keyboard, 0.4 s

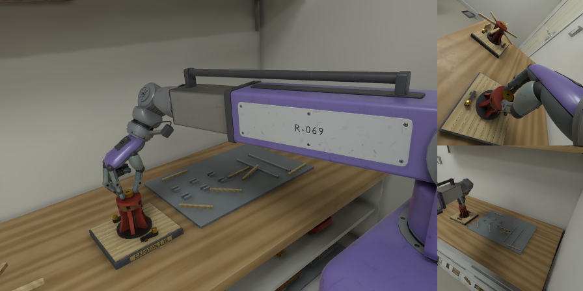R -249 367 662, 0 100 0, -84 0 -54, 20, tips 15 28 122, 24 63 123, 7 64 122, -8 31 75, -17 32 66. Base. Camera 498, -3 37 93, 100 7 0

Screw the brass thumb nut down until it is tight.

> s1 e36 x15 thumb 0 3 0 index 0 -2 0 middle -1 -1 -1 ring 0 -1 -5 little 0 -1 -6
